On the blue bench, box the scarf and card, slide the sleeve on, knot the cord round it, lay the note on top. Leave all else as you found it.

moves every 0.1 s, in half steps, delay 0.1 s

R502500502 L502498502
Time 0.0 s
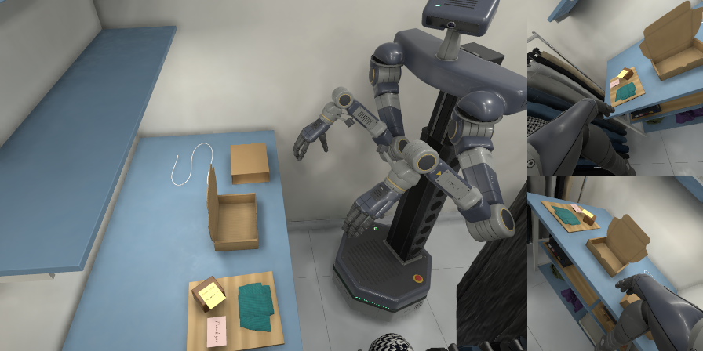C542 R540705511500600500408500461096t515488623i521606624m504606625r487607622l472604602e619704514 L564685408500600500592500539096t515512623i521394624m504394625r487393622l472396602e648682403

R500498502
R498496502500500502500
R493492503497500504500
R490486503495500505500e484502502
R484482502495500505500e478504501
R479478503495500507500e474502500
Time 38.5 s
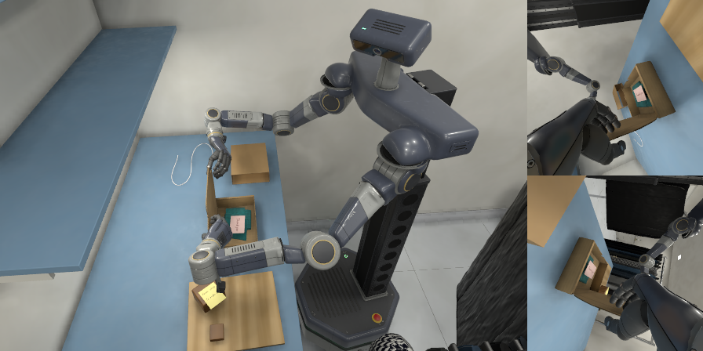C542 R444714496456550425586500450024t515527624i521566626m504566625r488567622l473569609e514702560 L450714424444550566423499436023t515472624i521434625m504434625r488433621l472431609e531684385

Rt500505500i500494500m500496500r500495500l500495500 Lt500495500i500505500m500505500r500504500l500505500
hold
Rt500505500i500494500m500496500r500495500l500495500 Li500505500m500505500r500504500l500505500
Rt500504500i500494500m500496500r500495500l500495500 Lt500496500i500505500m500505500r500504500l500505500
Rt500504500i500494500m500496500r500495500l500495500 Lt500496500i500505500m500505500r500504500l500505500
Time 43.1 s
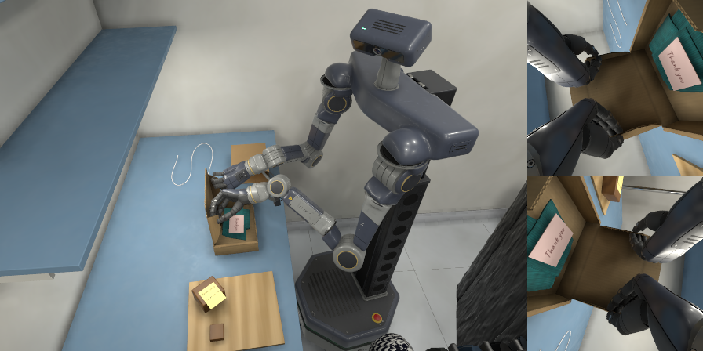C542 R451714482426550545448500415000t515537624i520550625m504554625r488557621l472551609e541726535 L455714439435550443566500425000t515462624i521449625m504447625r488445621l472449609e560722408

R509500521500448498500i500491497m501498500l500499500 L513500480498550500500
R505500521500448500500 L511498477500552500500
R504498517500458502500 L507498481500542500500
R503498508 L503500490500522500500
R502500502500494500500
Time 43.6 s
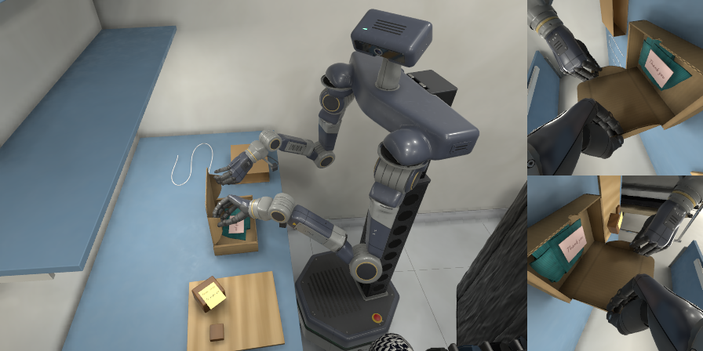C542 R453714486414550511487500401000t515537624i522550625m505554625r488557621l472550609e554728538 L457714435417549474530500405000t515462624i521449625m504448625r488445621l473450609e569721397

L502498502
hold
Rt501511497i499493497l500499500 L502498500500502500500t501490497i499505498m501502499
R503500505500488500500t500504499i499497499m500499500l500499500 L503500496500512500500t500496499i500502499m500501500e497486475
R503500510500476500500t500499500i500501500m500501500r500501500l500501500 L503500490500524500500t500501500i500499500m500499500r500499500l500499500
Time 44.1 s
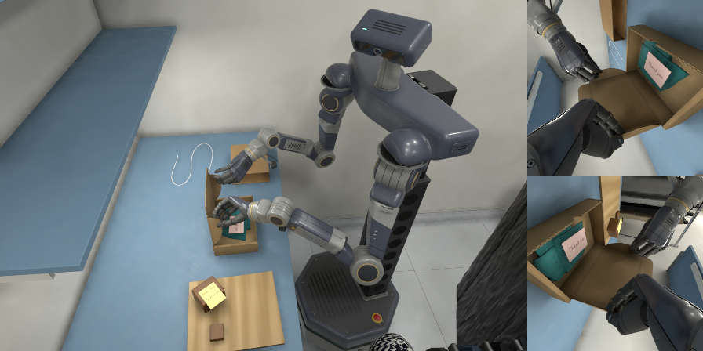C542 R452714486414550509490500401000t515537624i522549625m505553625r488557621l472550609e554728538 L457714435416550477527500404000t515463624i521449625m504448625r488445621l473450609e569720396

R500500514500474500500t500498500i500502500m500503500r500502500l500503500 L504500486498526500500t500502500i500498500m499498500r500498500l500498500
R500500514500478500500t500497500i500504500m500504500r500504500l500505500 L504500488500520500500t500503500i500497500m500496500r500496500l500496500
R500498512500484500500t500497499i500505500m500505500r500505500l500505500 L501500490500516500500t500503500i500495500m500495500r500495500l500495500
R501498510500486500500t500489499i500515500m500511500r500510500l500517500 L501498492500514500500t500511499i500486500m500488500r500490501l500483500
R505496511500488500500t500488500i500516500m500512500r500510501l500514500 L505494493500512500500t500513499i500486500m500488500r500490501l500486500
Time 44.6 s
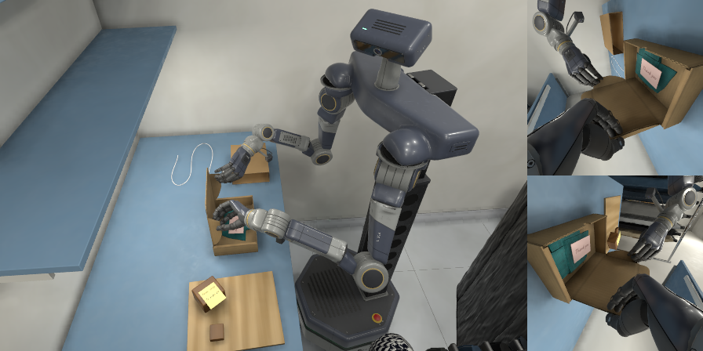C542 R452714489414550491510500401008t515532624i522553625m505557625r488560621l472553609e552727542 L457714432413549494507500400007t515467625i521446625m504444625r488441621l473446609e569716387

R511492510500492500500t500492500r499506501 L513492494500510500500t500510500m500490501l500491500
R523484509500496500500t500499500l501507500 L525486493t500502501i500495501l500494500
R537478509t500502500 L539478497r499498500
R545474510 L547474499t500497500
R545474508 L546474501
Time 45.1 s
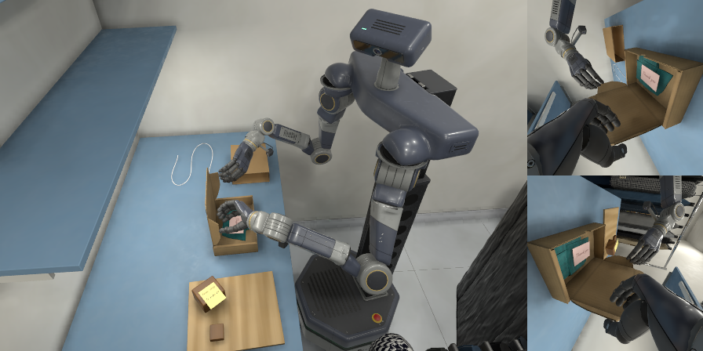C542 R457711491415550485517500401031t515524624i522569625m505569625r487569622l472570610e553727542 L462711431413549500500500400031t515477625i521431626m503431625r488431622l473430609e571715386

R530484504 L528482500e513500494
R510494501 L510494501
hold
hold
R502500502
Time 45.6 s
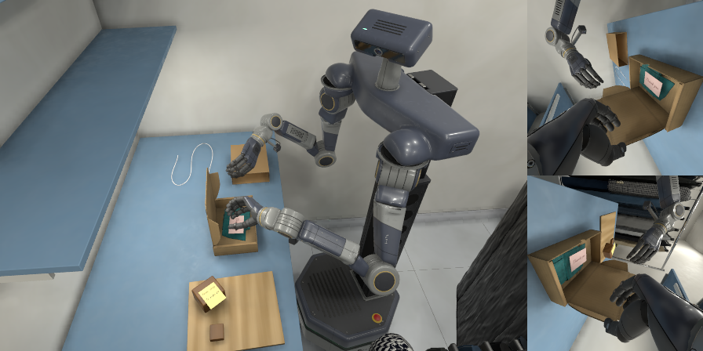C542 R463708492415550485517500401030t515524624i522569625m505569625r487569622l473571610e556728539 L468708431413549500500500400029t515475624i521431626m503431625r487430622l473429609e575716385

hold
L504498501
hold
hold
R497498504494504487500 L501498496508496487500
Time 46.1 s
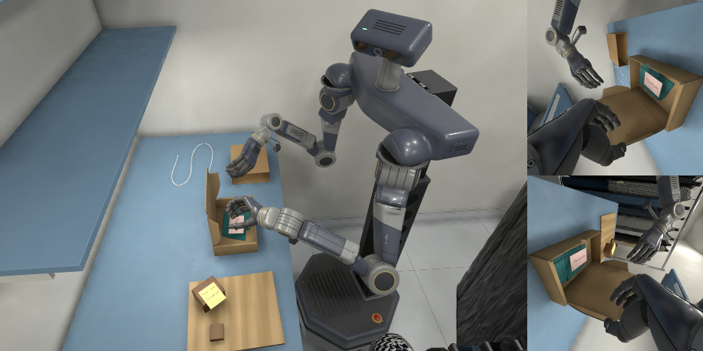C542 R463708492415550485517500401030t515524624i522569625m505569625r487569622l473571610e557728539 L468708431413549500500500400029t515475624i521431626m503431625r487430622l473429609e575716385

R493498509488510470500 L497498490518490472500
R488498516480514453500e439478560 L490498482528484460500
R483498522474518442500 L487498478536480447500
R480498525473522438500 L488498474540480443500
R481500523473522436500 L488500472540478443500
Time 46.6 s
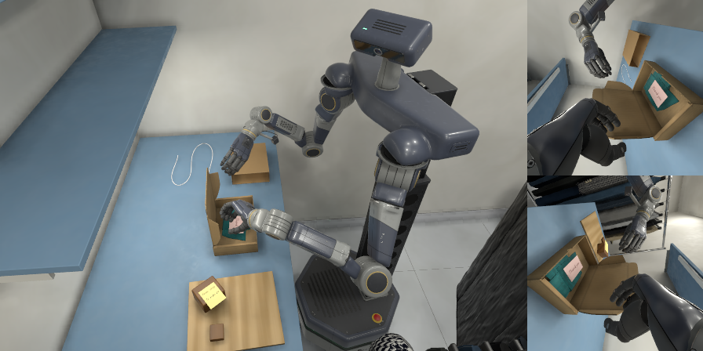C542 R460709496438577484500480402030t515524624i522569625m505569625r487569622l473571610e544723550 L467709427436577505517521404029t515475624i521431626m503431626r487430622l473429609e567710381

R481500523473522436500 L488500472539478441500e459462478
R481502523473522436500 L488500472539478441500e460462480
R479504523471522435500 L486502472538478443500e463468489
R477504519471522435500 L483504475540478443500e462472497
R470504510473522436500 L474506484540478443500e453470503
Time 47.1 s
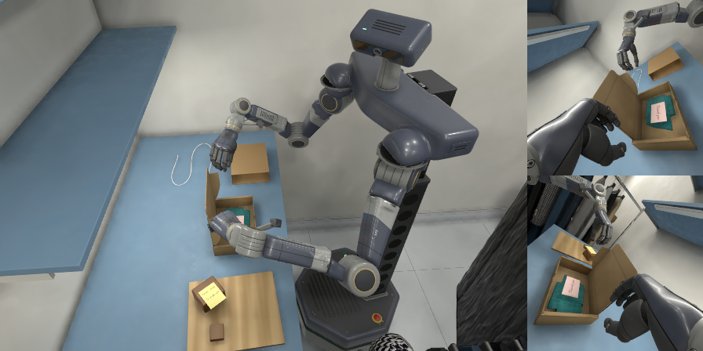C542 R456710502489594467462466414030t515524624i522569625m505569625r487569622l473571610e530716557 L464710420483594531552535422029t515475624i521431626m503431626r487430622l473429609e556701376

R464506499473522436500 L467508493538478443500e446468511
R462508495473522436500 L462508499538478443500e443468516
R463510493473522438500 L462510501539478441500
R463512493474520438500 L462510499538478443500
R465512491474520438500 L464510501536478445500
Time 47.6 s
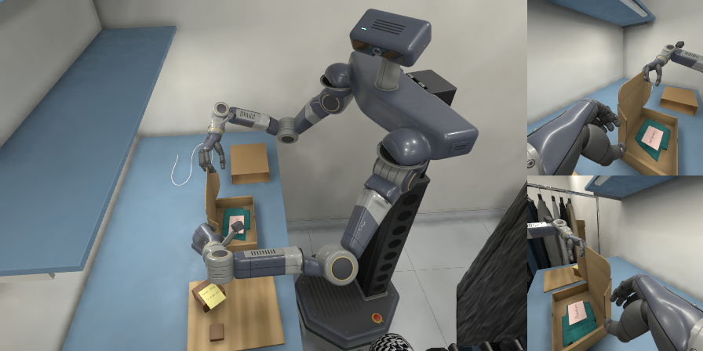C542 R447712500535573441428480433030t515524624i522569625m505569625r487569622l473571610e519709557 L455712420522573565583520448029t515475624i521431626m503431626r487430622l473429609e542692379

R472508482477518448500 L470510514531482452500
R482506471483514461500 L476508525523486463500
R495504467491508479500 L488504529513492480500
R502500470 L496500528
R505498482 L501500518
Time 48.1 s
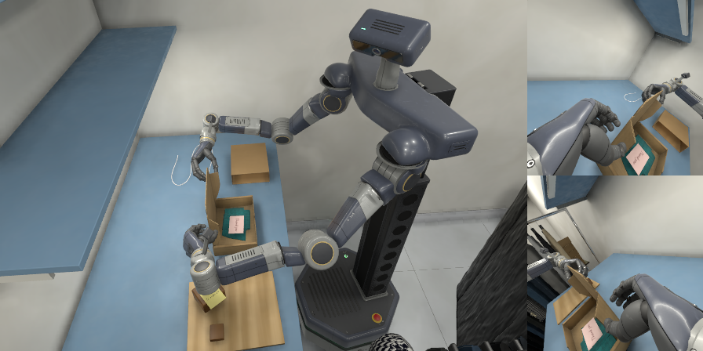C542 R442713493550546427417500444030t515524624i522569625m505569625r487569622l473571610e513706552 L448713426534546582592500462029t515475624i521431626m503431626r487430622l473429609e531687387

hold
hold
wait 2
L504498499
L504498499
hold
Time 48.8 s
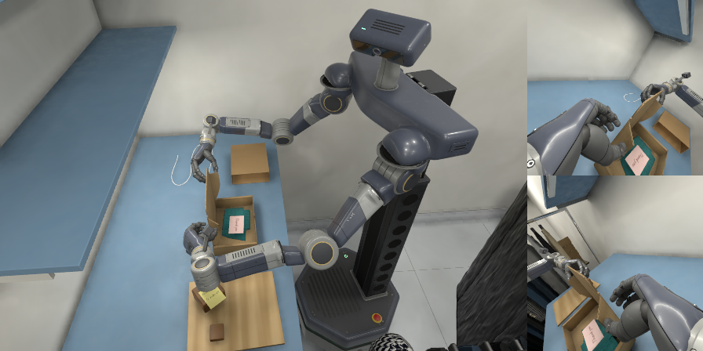C542 R442713491549547427417500444030t515524624i522569625m505569625r487569622l473571610e513707551 L448713427534547582592500462029t515475624i521431626m503431626r487430622l473429609e531688388

hold
R505498491 L503498508
R508498483 L505498519500500502500
R517500478499500506500e510510499 L515500524499500506500
R527500480500500512500 L523502523498500512500e532530488
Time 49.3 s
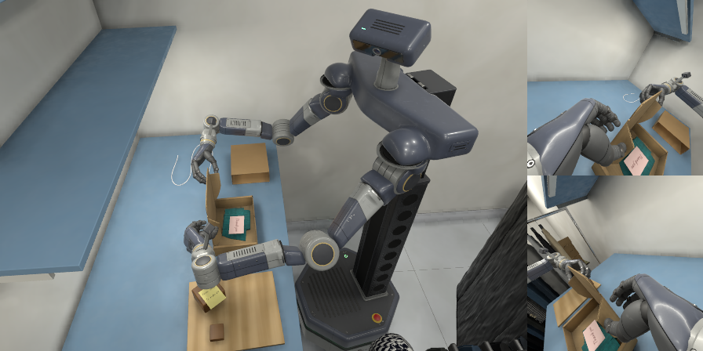C542 R443713489549547427417499444030t514524624i522569625m505569625r487569622l473571610e514707550 L449713429533548581592501462029t515476624i521431626m503431626r487430622l473429609e531689388

R536504485499500518500t501501500 L533504521499500518500
R542506490497500524500 L540506518499500524500
R545512496496500528500 L543512512498500530500
R546516503496500532500 L545516508497500532500
R546520504495500534500t501501501 L546520506497500534500t501499500
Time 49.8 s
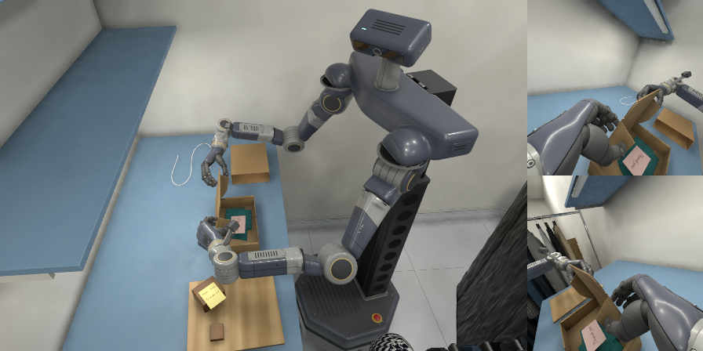C542 R452716486538555426419480444030t515524624i522569625m505569625r487569622l473571610e525716550 L458716434522555580590521462029t515475624i521431626m503431626r487430622l473429609e544701385

R542524504497500534500 L544524506497500534500
R540528502497500534500i499499500 L542530506497500534500i499500499
R538532501495500534500 L538534505497500534500
R534536503495500534500 L534536505495500534500
R530538502497500534500 L530536504495500534500i500501500e541528524
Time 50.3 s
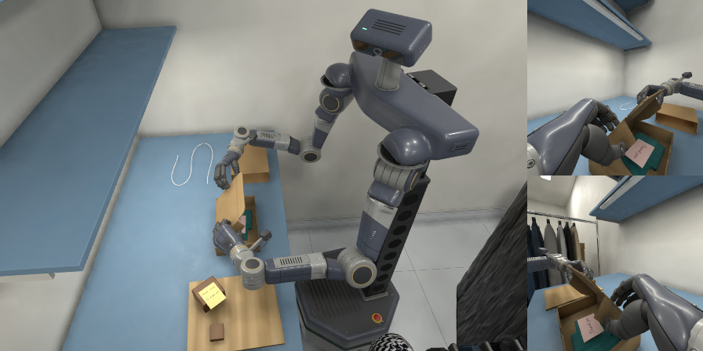C542 R462723487518562423430453446030t516525625i521570625m505569625r487569622l473571610e542725543 L468723435502562579579548461029t516475624i521430625m503431626r487430622l473429609e560715391

R526538504497500534500t500501499i500498500 L526538502497500534500
R522538505497500532500 L522540499497500532500t499499500
R515532506497500524500t499501499 L514532498497500524500
R507522505498498516500m499499500 L508522497498500516500i500502500m501501500
R504512503499498508500 L504512499499502508500t499499500
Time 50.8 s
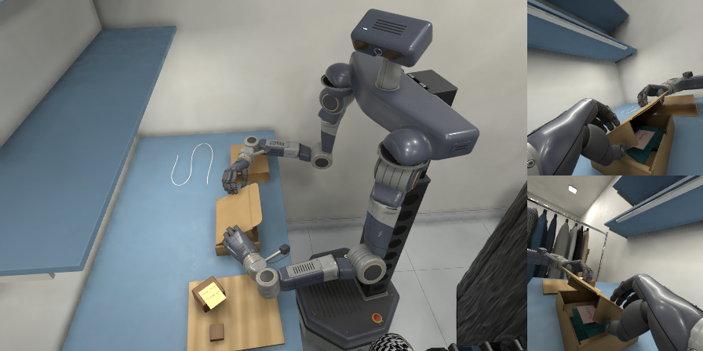C542 R467733489500562421446434448031t515524624i521569626m505570625r487569622l473571610e554728536 L473733434484562577563566459030t515476624i521431625m504430626r487430622l473429609e569721398

R502504502499500504500 Lm501501499
L502500500500500500500
hold
Rt500499500 L502498502
Lm499502500
R501496504t500493500i500506499m500506500r500507500l500507500
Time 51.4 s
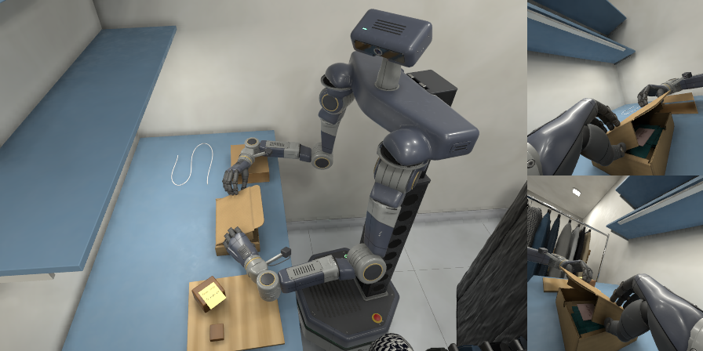C542 R467734489499562421448432448029t515525624i521569626m504569625r487569622l473571610e554728536 L473734434483562577561568459030t514476625i521431626m505430625r487430622l473429609e570722399

R499492518t500485500i500516499m500516500r500512500l500515500 Lt501498500
R496474526509504493500t500481500i500522499m500520499r500520500l500517499
R493438521527512478500i500515500m500514500r500514500
R487422506543522466500r500509499
R477444477550528459500e439482544 L502500500
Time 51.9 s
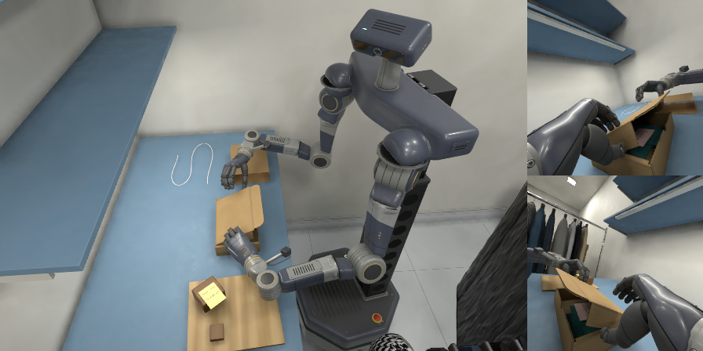C542 R466727493501569428441442444066t515507624i521589625m504588625r487587622l472588609e552727538 L473733434483562577561568459029t515476625i521431626m504431625r487430622l473429609e570722399

R469472451553532457500
R462492438555532457500 Lt501499499
R459502432555532457500
R458506429557532458500
R461508432555532457500
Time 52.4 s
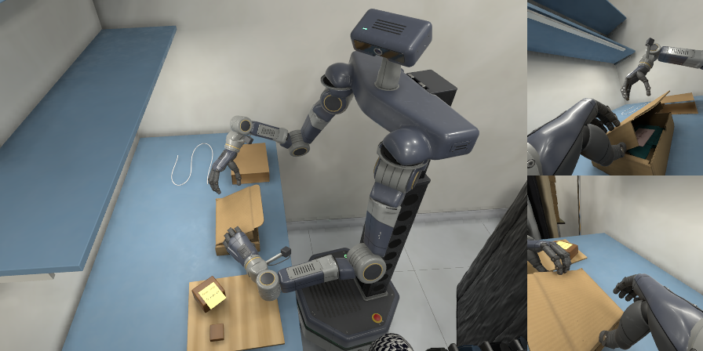C542 R458721482520593468414502450070t515505624i521590625m504589625r487590621l473590609e524717546 L473733434483562577561568459030t515476624i521431626m504431625r487430622l473429609e570722399

R467510435550530463500 Lt501498500
R473516438543526468500 Li500501499
R488532444534520475500 Lm501502499
R501546452523512483500
R509550467514508490500
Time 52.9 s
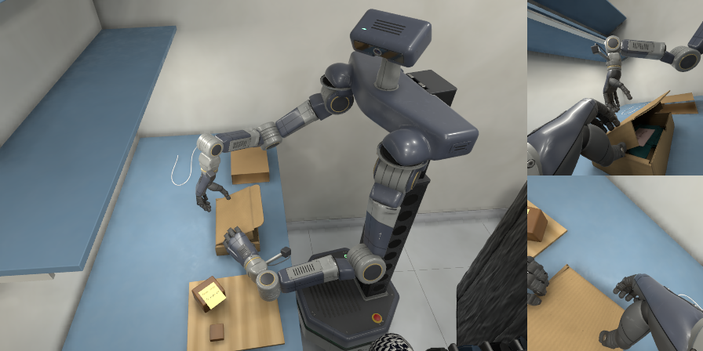C542 R450726465549587501414548484070t515505624i521590625m504589625r487590621l473590609e497694525 L473734434483562577561568459029t515475624i521431625m504431626r487430622l473429609e570722399

R511546479507506495500 Lm500502499
R510534489502502498500 Li500502500
R508520499
R506508503500500500500 Lt500497500i500501500m499501500r500505500l500504500
R504502503 Lt500493499i500502500m500502500
